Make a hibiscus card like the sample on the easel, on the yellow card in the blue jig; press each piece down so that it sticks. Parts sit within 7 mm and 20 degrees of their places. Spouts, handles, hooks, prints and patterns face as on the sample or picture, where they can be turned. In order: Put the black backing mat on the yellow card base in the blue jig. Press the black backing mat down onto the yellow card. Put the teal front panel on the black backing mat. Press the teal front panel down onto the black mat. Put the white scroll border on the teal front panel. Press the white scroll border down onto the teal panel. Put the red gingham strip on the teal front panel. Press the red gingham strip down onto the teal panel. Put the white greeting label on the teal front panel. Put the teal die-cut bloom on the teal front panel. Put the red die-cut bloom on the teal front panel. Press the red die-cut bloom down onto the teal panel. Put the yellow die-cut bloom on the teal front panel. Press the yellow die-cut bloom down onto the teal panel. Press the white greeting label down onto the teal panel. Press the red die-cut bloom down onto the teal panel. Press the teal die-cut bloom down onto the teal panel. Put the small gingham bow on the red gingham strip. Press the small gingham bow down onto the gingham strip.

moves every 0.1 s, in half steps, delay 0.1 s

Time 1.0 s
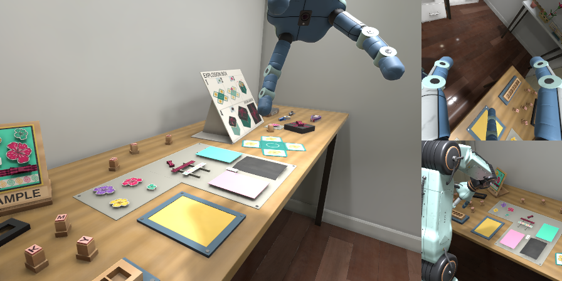C518 R527502325486565425401498516142t500418647i571541647m429541647e598409343

hold
B505499500
B518497500
B534495500
B543494499
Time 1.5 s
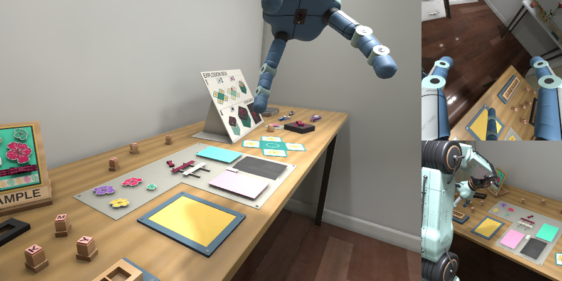C518 R519502330486565425401498517142t500418647i571541647m429541647e592409347

B541494499
B530496500
B514498500
hold
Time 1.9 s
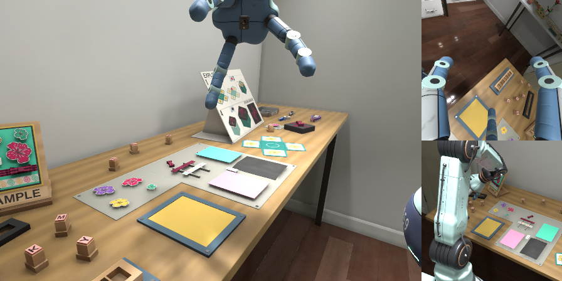C518 R508502337487564425401499517142t500418647i571541647m429541647e580409354

hold
hold
hold
hold
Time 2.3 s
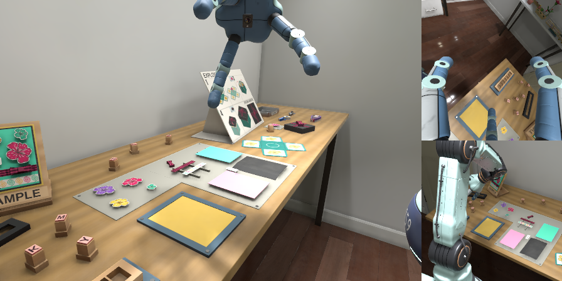C518 R510502336486565425401499517142t500418647i571541647m429541647e581409354

hold
hold
R502508510503500501500t500512500i490494500m510494500
R504516520506500499500
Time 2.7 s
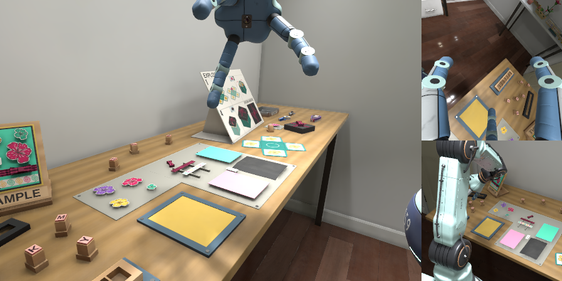C518 R510503337486565425401498517142t500420647i569540647m431540647e581409354

R508524529508500499500t500511500i491495500m509495500
R509528535509498500500t500507499i491495499m509495499
R511534541512498501500t500506500i491495500m509495500
R512540547515498500500t500505500i491495500m509495500
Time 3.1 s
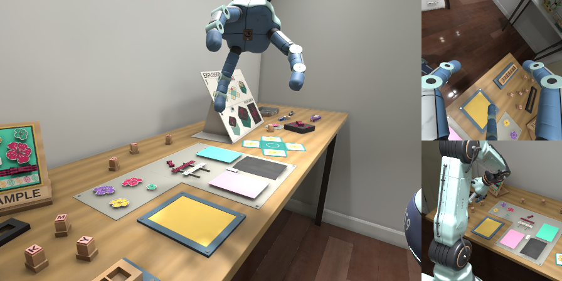C518 R512509344487570430401497516114t500434647i556532647m444532647e579410356

R514542551515498500500t500506500i490494500m510494500
R515544554515498500500t500507500i490494500m510494500
R515544554515500500500t500508500i490494500m510494500
R515546554517500499500t500508500i491495500m509495500
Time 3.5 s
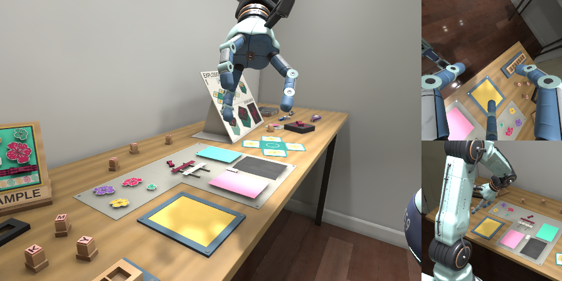C518 R515519356487577438401495514091t500442647i545526647m455526647e577412360

R514544553518498501500t500508500i496498500m504498500
R514544553518498501500t500508500i496498500m504498500
R514544553517498499500t500508500
R514544553515498500500t500501500i495497499m505497499
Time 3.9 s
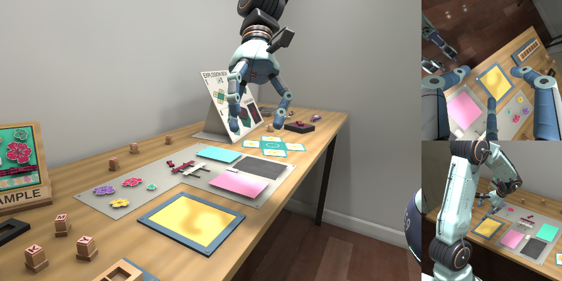C518 R518529368488584447401494512077t500451647i539523647m461523647e574414364

R515546554515498500500t500510498i483490496m517490496
R515546554517500499500t500504499i495497499m505497499
R514544553518500501500t500503500i504502501m496502501
R514544553518498501500
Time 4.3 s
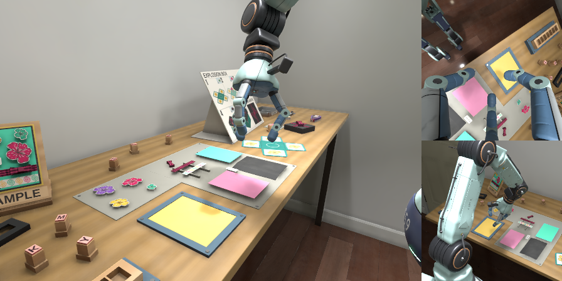C518 R521539380488590457401492511061t500457646i531518646m469518646e572417369

R514546553517498499500
R515544554515498500500
R514544553515498500500
R515544554517500499500
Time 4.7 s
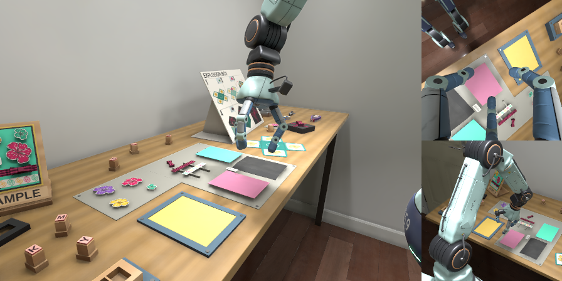C518 R525550394489594469401491508072t500456647i538522647m462522647e569421375

R513542549515500500500
R514540546515498500500
R511536541513498501500
R509530535512500501500
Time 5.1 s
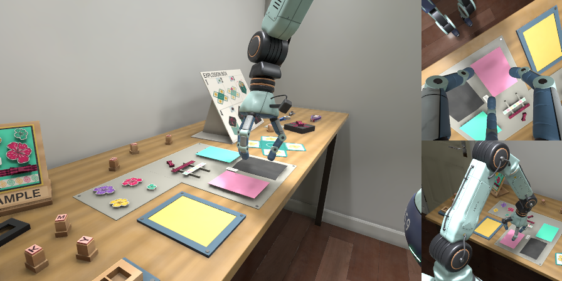C518 R528558403489597477401490506072t500456647i538522647m462522647e567425381

R508522527509500500500
R506516519506500499500
R502508510
hold
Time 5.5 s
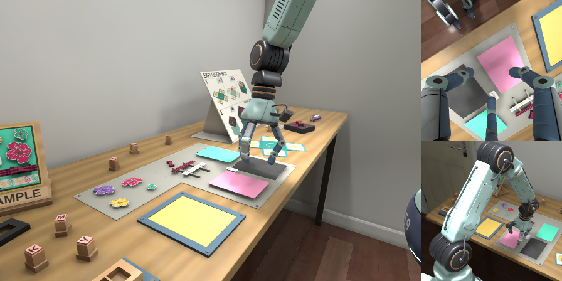C518 R529562408489598482401490506072t500456647i538522647m462522647e566427383

R500500500502500499500
hold
hold
R500512500
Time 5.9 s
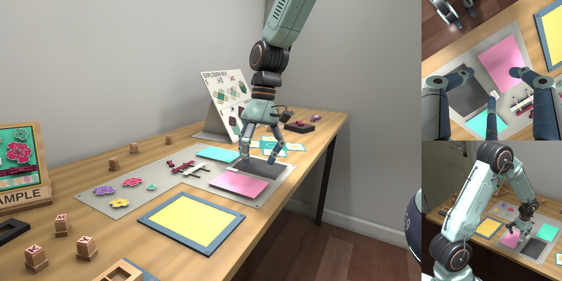C518 R529562408489598483401490506072t500456647i538522647m462522647e566427383

R501522502
R499528503
R499528503501500502500
R499528503
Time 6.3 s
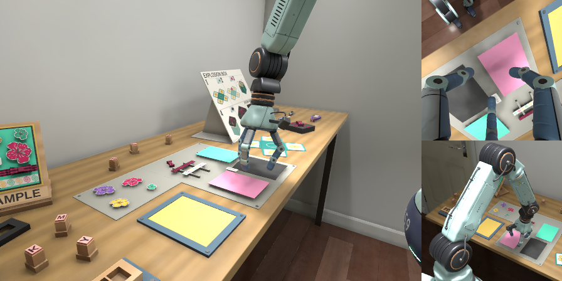C518 R529567408489598483401489506072t500456647i538522647m462522647e564431385

R501528502
R499526503
R500524500
R500514500
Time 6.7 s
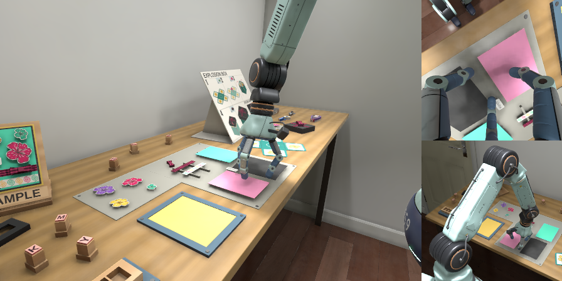C518 R529573409488598483401489505072t500456647i538522647m462522647e561435388

hold
hold
R504502505
R507502510
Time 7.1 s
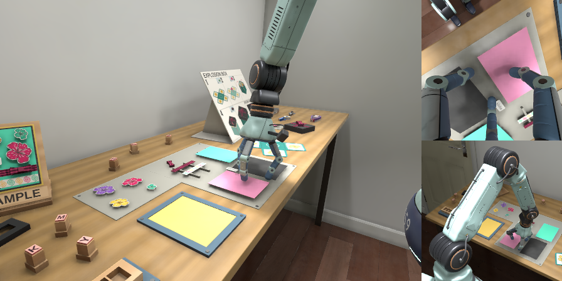C518 R529573409488598483401489505071t500456646i538522647m463522646e562435388

R508500514
R508500514
R508502514m497500500
R507502512
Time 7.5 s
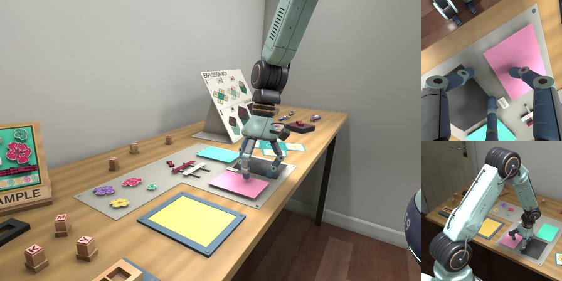C518 R531573412488598483401489506071t500456647i538522647m463522646e563435390

hold
hold
R495498493
R493496488
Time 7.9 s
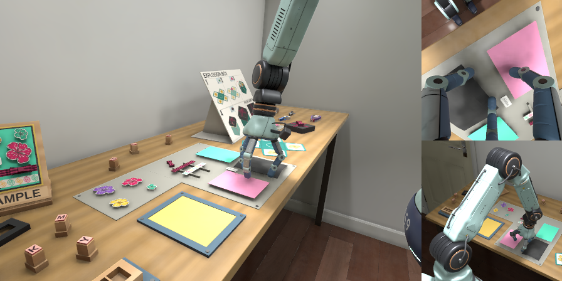C518 R530573412488598483401489506072t500456647i538522647m461522646e563435390

R493492490
R495486493m501500500
R498480496
R500476500
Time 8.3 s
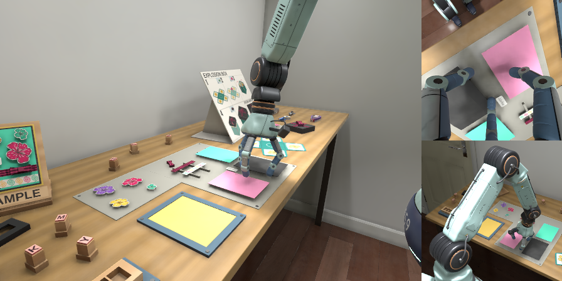C518 R530570411488598483401489506072t500456647i538522647m461522647e563433388

R501484502
hold
R500500500
hold
R500500500500502500500t500494500i505503500m495503500
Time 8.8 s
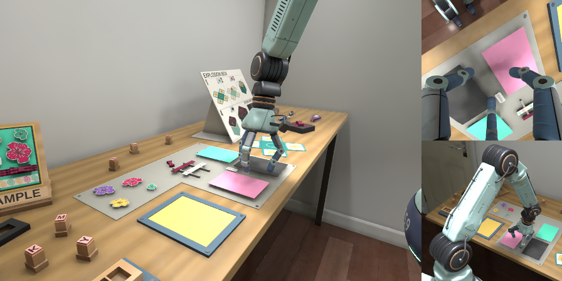C518 R530568411488598483401489506072t500456647i538522647m461522647e564432387

R504500505501506497500t500482500i515509500m485509500
R510498509501508493500t500473500i523514500m477513500
R512498512502510490500m481511500
R514498511501514488500
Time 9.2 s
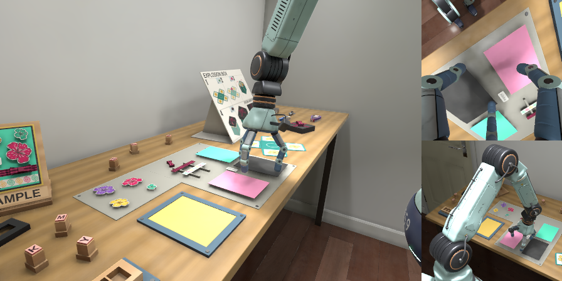C518 R532568413492599485401494513122t500430647i559535647m440534647e564431387

R515498515501516487500
R516498517502516486500
R518500516502516486500
R518500516502516484500
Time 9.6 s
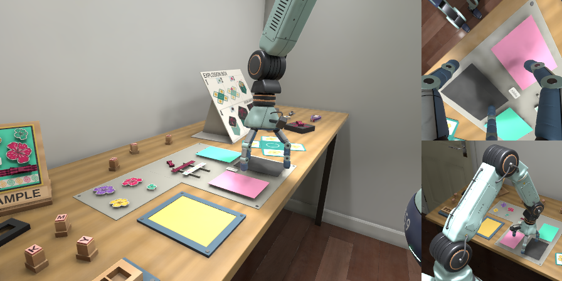C518 R535567416500599486403503523127t500429647i561536647m438535647e564432388

R519500518502516484500
R519498518502516484500
R517498519502518486500
R516498517502518486500
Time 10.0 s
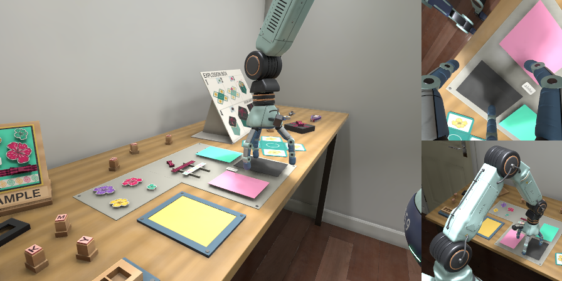C518 R540567420509599487408513536127t500428647i561536647m438535647e564433389

R518500516502516486500
R519500518502516486500
R517500514502516486500
R515498513501514488500
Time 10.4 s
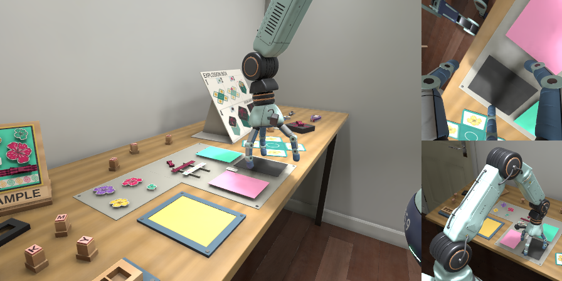C518 R544567424518597486415522547127t500428647i561536647m438535647e563435391

R511498510500510491500
R508500509500508491500
R505500507
hold
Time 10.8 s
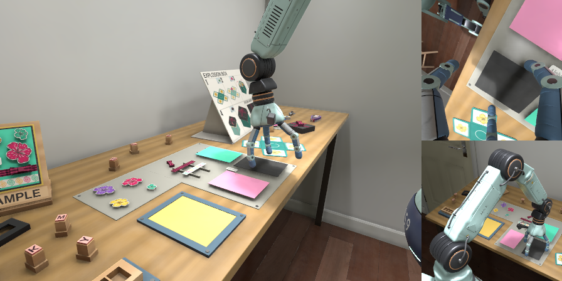C518 R546566426523596486419527552127t500428647i561536647m438535647e563437392

hold
hold
R499514498
R499526498
R499528498
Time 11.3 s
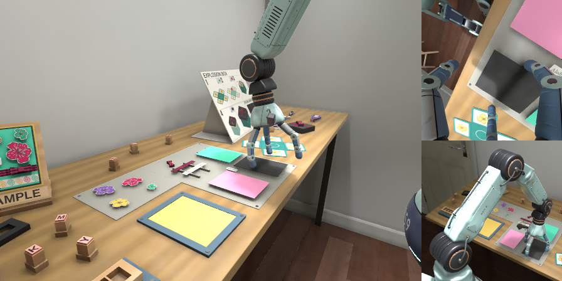C518 R546569425523596486419527552127t500428647i561536647m438535647e562439393

R500522500
R502512499
R502506499
hold
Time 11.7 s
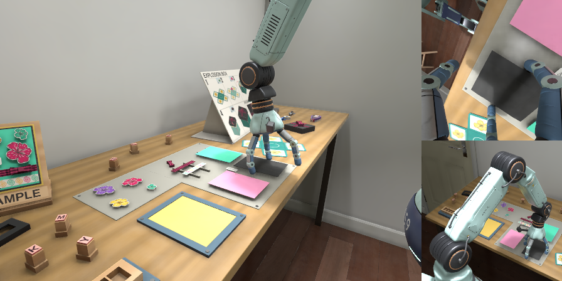C518 R546572425522596486419526552127t500428647i562536647m438535647e562440394

hold
R498502501t500513500i490495500m510495500
hold
R498502501t500511500i490495500m510495500
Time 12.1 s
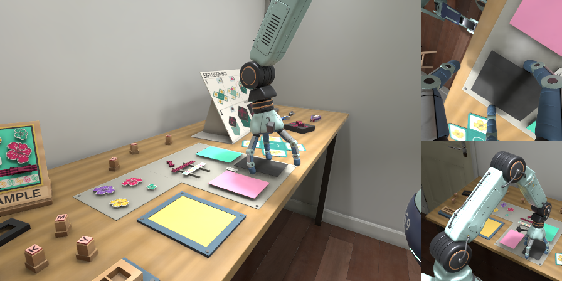C518 R546572425522596486419526552112t500438647i557532647m444532647e561440394

R498500501t500505500i501501500m499501500
R496500502t500503500
Rt500503500
R497502503t500505500
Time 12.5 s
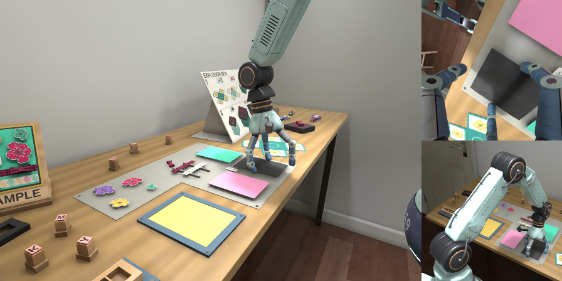C518 R545572426523596486419527552108t500443647i556532647m444532647e561440394

Rt500497500i497499500m503499500
R498502501t500499500i492496500m508496500
R498504501t500501500i489494501m511494501
R496504502t500505500i490495501m510495501
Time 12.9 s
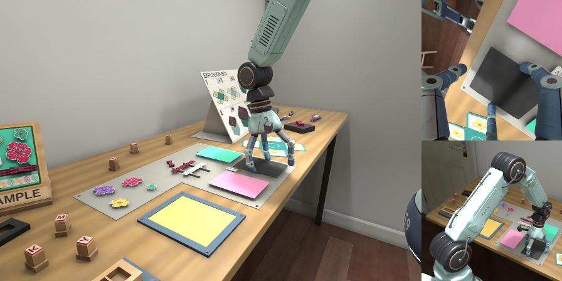C518 R545572426522596486419527552101t500443647i552529647m449529647e561441394

Rt500506500i491496500m508496500
R498502501t500505500i493497500m507497500
R499504503t500505500i493497500m506497500
Rt500506499i494497499m506497499
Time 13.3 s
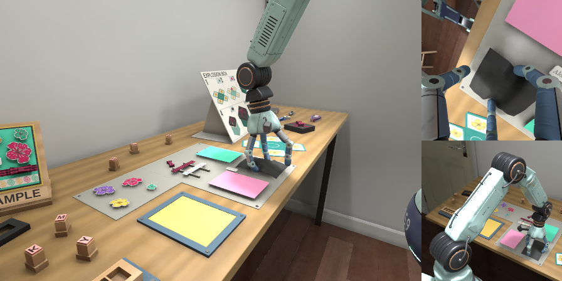C518 R544572427522596486419527552085t500450647i544525647m456524647e561441395

R500502500t500499500i500501500m500501500
Rm498502500
Ri504503500m496503500
Rm496503500
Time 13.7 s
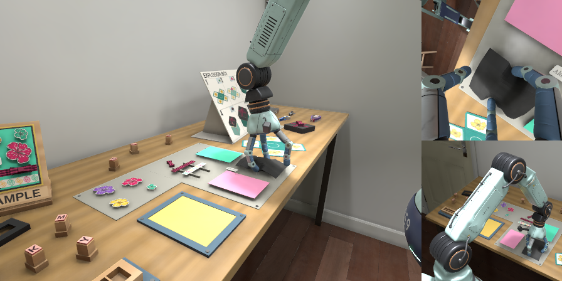C518 R544572427523596486419527552084t500449647i543525647m457524647e561441395

Ri503502500m497503500
hold
R500498500
R500490500
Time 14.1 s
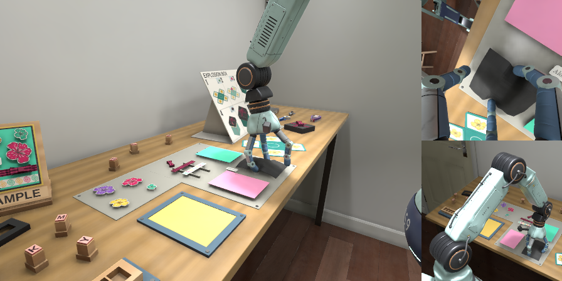C518 R544572427523596486419527552088t500449647i545526647m455526647e561441395

R500480500i500501500m500501500
R500470500i499499500m501499500
R500468500
R500470500
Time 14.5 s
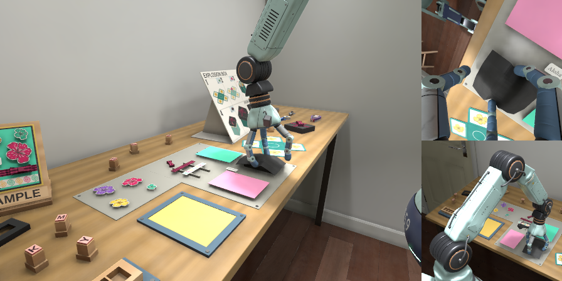C518 R544566427523596486419527552088t500449647i545526647m455526647e562438393

R500480500m501499500
Ri499500500
hold
hold
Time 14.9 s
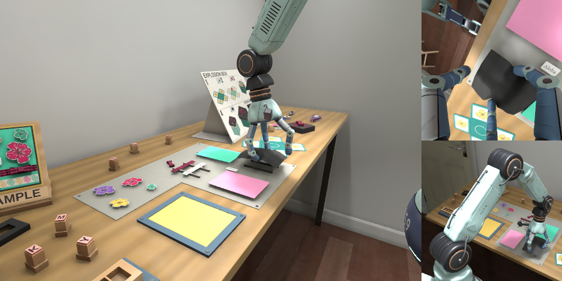C518 R544564427523596486419527552087t500449647i545526647m455526647e563436392

R489500485
R477500468
R464500448
R452500431
